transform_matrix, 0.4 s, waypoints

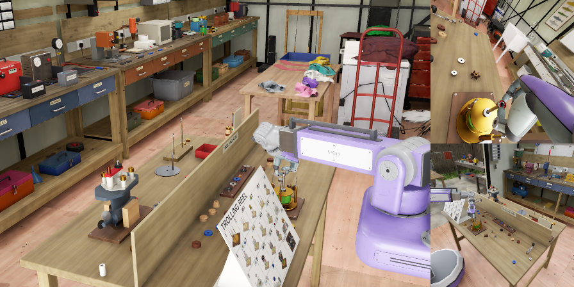R 456 -346 138, 0 0 -100, -64 -77 0, 0, tips 17 33 104, 18 62 104, 7 34 78, -8 30 71, -17 31 64. Base. Camera 119 1280 907, 33 -87 -36, -93 -36 0
matrix: 0.769 -0.639 0.001 0.456 -0.639 -0.769 0.005 -0.346 -0.002 -0.004 -1.000 0.138; gripper: 0.000; thumb: 0.017 0.033 0.104; index: 0.018 0.062 0.104; middle: 0.007 0.034 0.078; ring: -0.008 0.030 0.071; little: -0.017 0.031 0.064
base: 0.000 0.000 0.000

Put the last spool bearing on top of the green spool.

matrix: 0.769 -0.639 0.001 0.456 -0.639 -0.769 0.005 -0.347 -0.002 -0.004 -1.000 0.125; thumb: 0.017 0.034 0.103; index: 0.018 0.060 0.103; ring: -0.008 0.030 0.070; little: -0.017 0.031 0.065
